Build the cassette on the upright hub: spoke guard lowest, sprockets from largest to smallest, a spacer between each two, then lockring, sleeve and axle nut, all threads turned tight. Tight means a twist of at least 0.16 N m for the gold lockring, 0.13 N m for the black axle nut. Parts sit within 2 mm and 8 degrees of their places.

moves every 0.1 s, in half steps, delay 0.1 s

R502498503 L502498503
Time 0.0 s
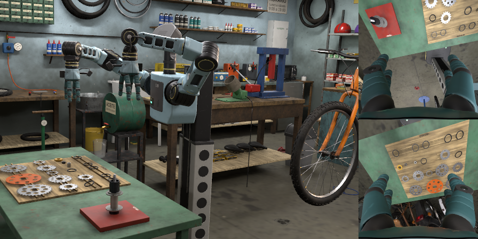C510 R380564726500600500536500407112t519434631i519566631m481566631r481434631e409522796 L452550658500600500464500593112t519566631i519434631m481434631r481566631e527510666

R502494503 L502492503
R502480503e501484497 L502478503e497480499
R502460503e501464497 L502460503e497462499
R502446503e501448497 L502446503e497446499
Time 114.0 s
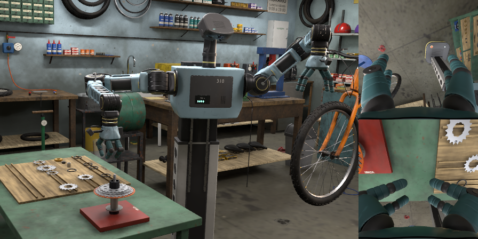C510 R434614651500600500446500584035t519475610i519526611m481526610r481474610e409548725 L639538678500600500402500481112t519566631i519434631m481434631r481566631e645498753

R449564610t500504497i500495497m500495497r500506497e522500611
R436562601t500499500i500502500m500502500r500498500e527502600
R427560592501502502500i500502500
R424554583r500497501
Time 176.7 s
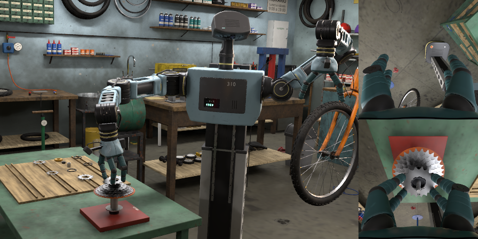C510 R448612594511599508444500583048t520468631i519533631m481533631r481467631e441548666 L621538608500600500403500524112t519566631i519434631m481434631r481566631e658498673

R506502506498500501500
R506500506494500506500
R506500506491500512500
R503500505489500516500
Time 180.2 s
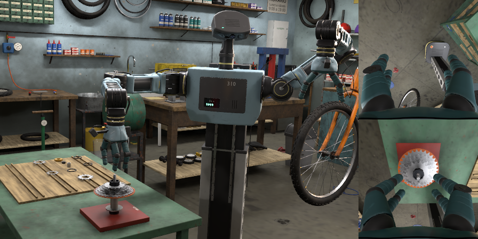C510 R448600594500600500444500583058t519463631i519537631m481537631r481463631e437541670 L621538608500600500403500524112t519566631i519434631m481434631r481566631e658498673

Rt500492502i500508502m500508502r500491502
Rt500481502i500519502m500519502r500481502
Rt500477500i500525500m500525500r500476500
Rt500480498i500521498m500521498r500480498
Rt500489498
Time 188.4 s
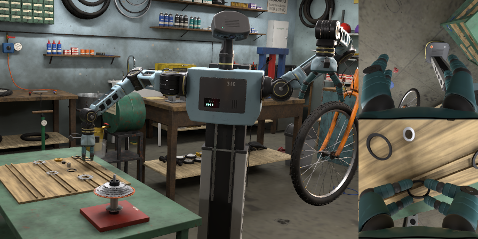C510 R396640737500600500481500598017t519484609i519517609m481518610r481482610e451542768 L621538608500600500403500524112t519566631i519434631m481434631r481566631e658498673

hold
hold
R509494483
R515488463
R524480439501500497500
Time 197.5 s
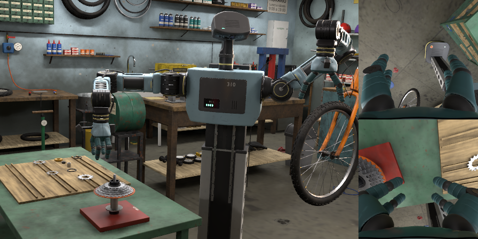C510 R427609639500600499461501592052t519466617i519534617m481534617r481466617e423543718 L621538608500600500403500524112t519566631i519434631m481434631r481566631e658499673

R446552616502488499500
R447552615503488501500e523504593
R447552615503486501500e526504587
R447552615501486502500e530504582 Le499504498
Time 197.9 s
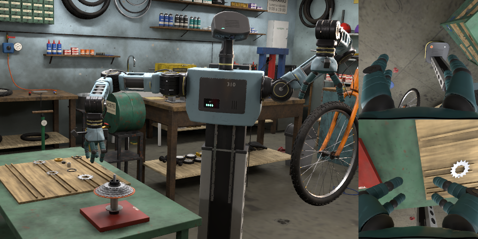C510 R416619661500600500454500589052t519466617i519534617m481534617r481466617e426544734 L621538608500600500403500524112t519566631i519434631m481434631r481566631e658499673

R448552612500488500500e533498576
R452550608500488500500e530498562
R454548599500490500500
R461548586501490502500
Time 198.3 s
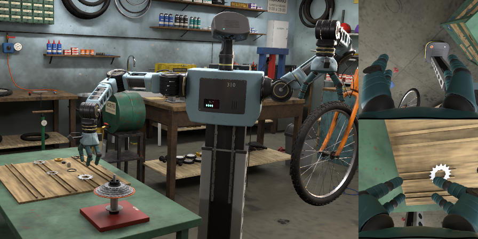C510 R409626676501600500448501585052t519466617i519534617m481534617r481466617e431543745 L621538608500600500403500524112t519566631i519434631m481434631r481566631e658499673

R467546571501492502500
R478546548501492502500
R487542529
R497530514
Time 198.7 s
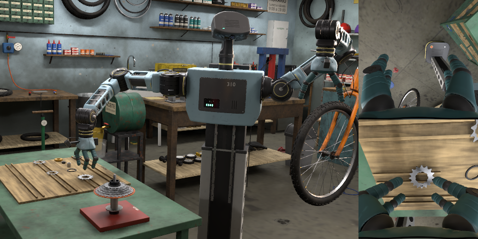C510 R403635688500600500444500583052t519466617i519534617m481534617r481466617e432543748 L621538608500600500403500524112t519566631i519434631m481434631r481566631e658499673

hold
R501504502
hold
hold
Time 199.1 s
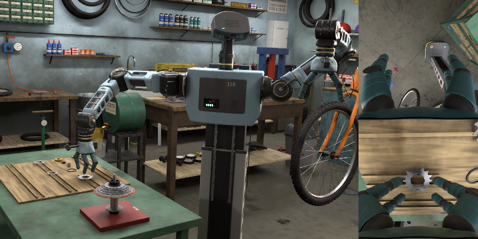C510 R403638689500600500443500582052t519466617i519534617m481534617r481466617e432543747 L621538608500600500403500524112t519566631i519434631m481434631r481566631e658499673

hold
hold
hold
R503498501
R504498500
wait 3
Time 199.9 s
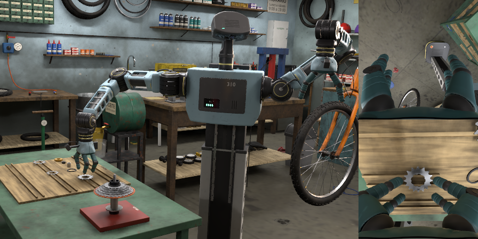C510 R403637688500600500443500582052t519466617i519534617m481534617r481466617e432543747 L621538608500600500403500524112t519566631i519434631m481434631r481566631e658499673

R500512500500498500500
R500524500
R500534500
R500534500
R501530502
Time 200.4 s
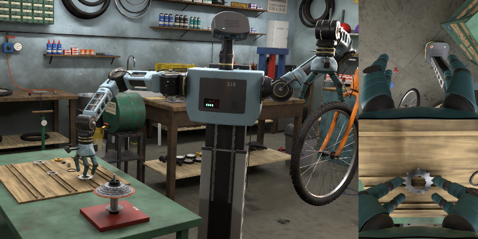C510 R403641688500600500443500582052t519466617i519534617m481534617r481466617e430543744 L621538608500600500403500524112t519566631i519434631m481434631r481566631e658499673

R503522501
R503514501
hold
Rt500511492i500490492m500489492r500510492
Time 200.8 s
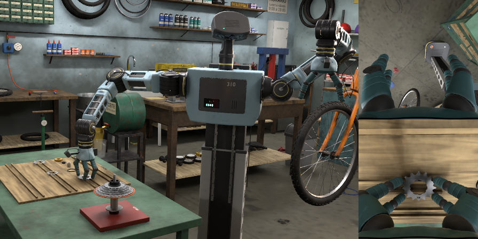C510 R403645688500600500443500582052t519466617i519534617m481534617r481466617e430544743 L621538608500600500403500524112t519566631i519434631m481434631r481566631e658499673

R501506502
Rt500504498i500499500m500499500r500501500
Rt500501501i500497500m500496500r500504500
Rt500503500i500494499m500493499r500507499
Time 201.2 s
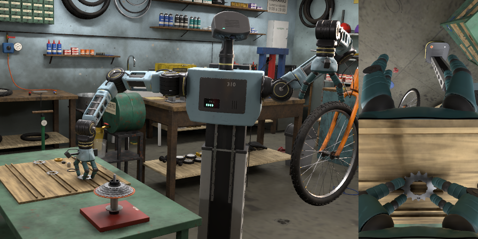C510 R403645688500600501443499582045t519470614i519531615m481531615r481469615e429544742 L621538608500600500403500524112t519566631i519434631m481434631r481566631e658499673

hold
Rr500507498
hold
R501500502
R501494502e504506507
R501488502
R501480502
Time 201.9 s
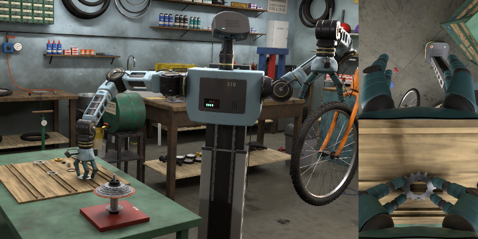C510 R403645688500600500443500582045t519469615i519531615m481531615r481469615e430544743 L621538608500600500403500524112t519566631i519434631m481434631r481566631e658499673

R501474502
R501470502
R501474502
hold
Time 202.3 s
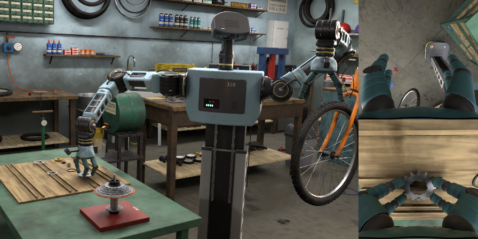C510 R403641688500600500443500582045t519469615i519531615m481531615r481469615e431544746 L621538608500600500403500524112t519566631i519434631m481434631r481566631e658499673

hold
hold
hold
R508490486
R517482469501500497500
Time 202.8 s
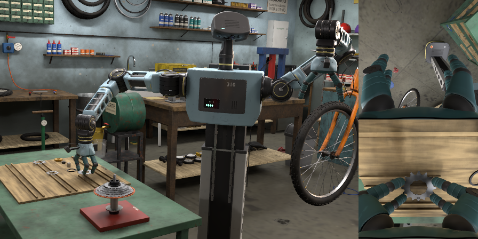C510 R403639688500600500443500582045t519469615i519531615m481531615r481469615e431543746 L621538608500600500403500524112t519566631i519434631m481434631r481566631e658499673

R526470450
R532464437
R538458426502500499500
R539456421502500496500
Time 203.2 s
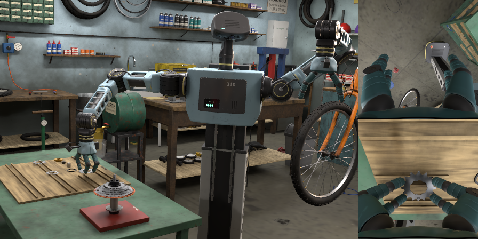C510 R407635680501600501443500582045t519469615i519531615m481531615r481469615e429544742 L621538608500600500403500524112t519566631i519434631m481434631r481566631e658499673

R541454420
R540454418502500496500
R541454420
R541456420
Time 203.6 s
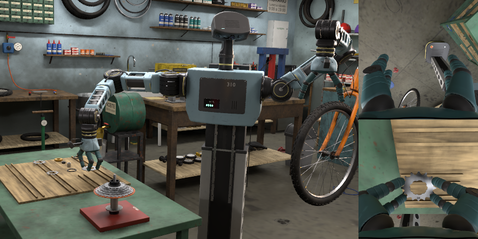C510 R415627664503600503443500582045t519469615i519531615m481531615r481469615e426544733 L621538608500600500403500524112t519566631i519434631m481434631r481566631e658499673

R541454420501500497500
R540454418502500496500
R541454420
R540454418502500496500
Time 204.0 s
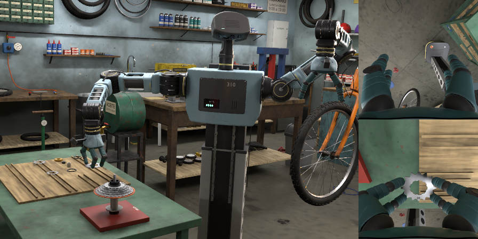C510 R420620652504600504443499582045t519469615i519531615m481531615r481469615e423544722 L621538608500600500403500524112t519566631i519434631m481434631r481566631e658499673

R543454419
R543454419501500497500e499488419 Le500498500
R541454420501502497500
R540454418501502497500
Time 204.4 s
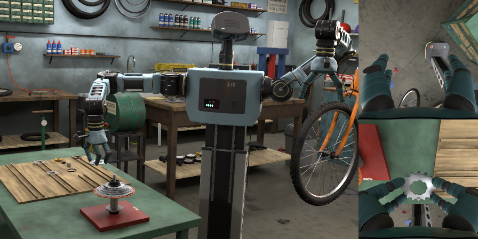C510 R427613638506600505443499582045t519469615i519531615m481531615r481469615e423543709 L621538608500600500403500524112t519566631i519434631m481434631r481566631e658499673

R540460418501500497500
R543464416501500497500
R542472414501500497500
R544480413501500497500
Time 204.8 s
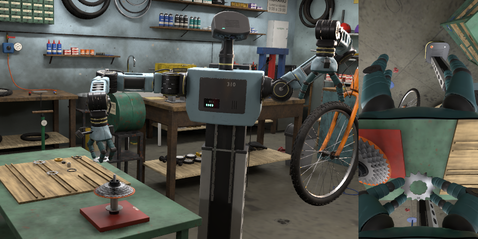C510 R435606622508599506443499582045t519469615i519531615m481531615r481469615e425541695 L621538608500600500403500524112t519566631i519434631m481434631r481566631e658499673

R546488412501500497500
R546492412
R544496413502500499500
R541500417
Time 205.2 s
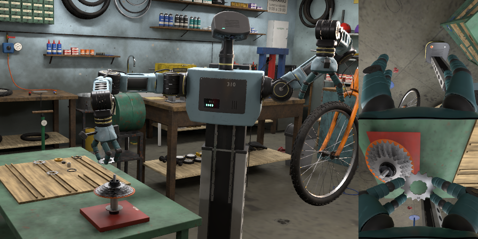C510 R442604607510599508443499582045t519469615i519531615m481531615r481469615e431541679 L621538608500600500403500524112t519566631i519434631m481434631r481566631e658499673

R537508429499500498500
R530520440499500498500
R521534457
R513546471
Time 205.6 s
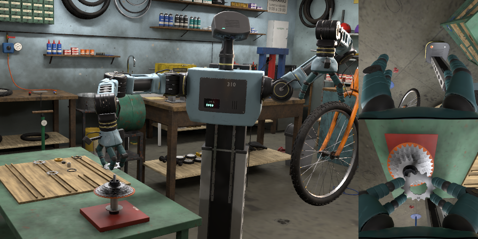C510 R447607596511599509443499582045t519469615i519531615m481531615r481469615e439543667 L621538608500600500403500524112t519566631i519434631m481434631r481566631e658499673

R508550486500500500500
R502544496
R501530502
hold
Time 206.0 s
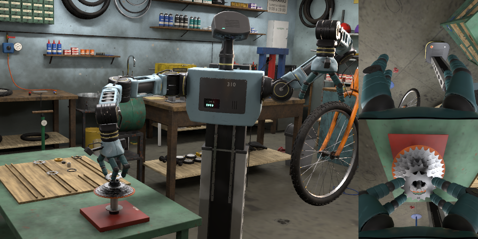C510 R448614594511599509443499582045t519469615i519531615m481531615r481469615e442546664 L621538608500600500403500524112t519566631i519434631m481434631r481566631e658499673

hold
hold
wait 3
R498498504
hold
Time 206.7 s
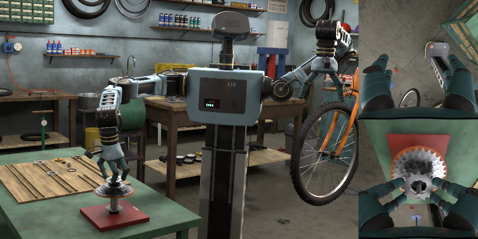C510 R448615594511599509443499582045t519469615i519531615m481531615r481469615e442547665 L621538608500600500403500524112t519566631i519434631m481434631r481566631e658499673

hold
hold
R499502503
R501506502497502499500
R501508502
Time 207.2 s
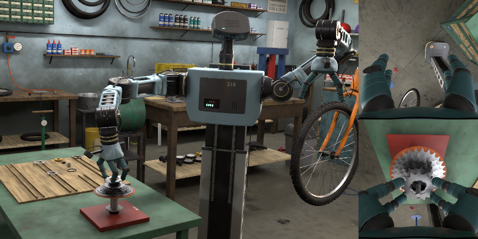C510 R448615594511599509443499582045t519469615i519531615m481531615r481469615e442547665 L621538608500600500403500524112t519566631i519434631m481434631r481566631e658499673

R502508503
R503504505500500500500e502496496
R504502507
R503500505497500507500
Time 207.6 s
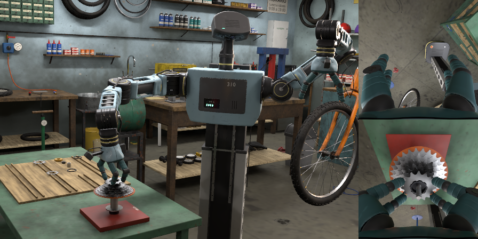C510 R448616594511599508444500583045t519469615i519531615m481531615r481469615e441546665 L621538608500600500403500524112t519566631i519434631m481434631r481566631e658499673

R503500505491500512500
R503502505488500519500
R502500503488500519500
R500500504491500512500
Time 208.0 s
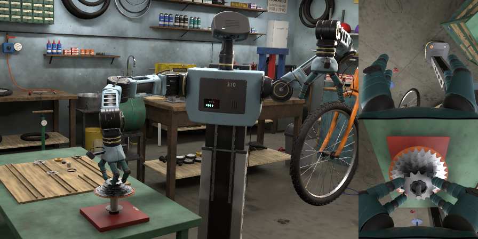C510 R448617594504600504444499583045t519469615i519531615m481531615r481469615e439545667 L621538608500600500403500524112t519566631i519434631m481434631r481566631e658499673

hold
hold
R499500503498500501500
hold
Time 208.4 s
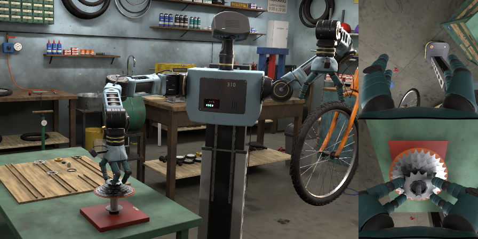C510 R448617594500600501444500583045t519469615i519531615m481531615r481469615e438545668 L621538607500600500403500524112t519566631i519434631m481434631r481566631e658499673

hold
hold
R499504503
R499510503t500503500i500496499m500495498r500505499
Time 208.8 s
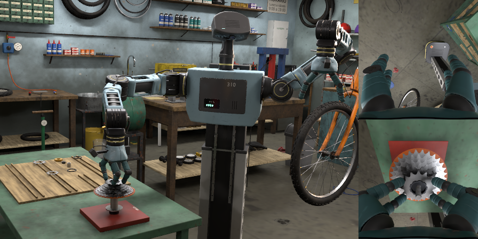C510 R448617594500600500444500583045t519469615i519531615m481531615r481469615e438545668 L621538608500600500403500524112t519566631i519434631m481434631r481566631e658499673

Rt500501500i500499500m500498500r500502500
Rt500498501i500502501m500502501r500498501
Rt500497502i500503502m500503502r500497502
hold
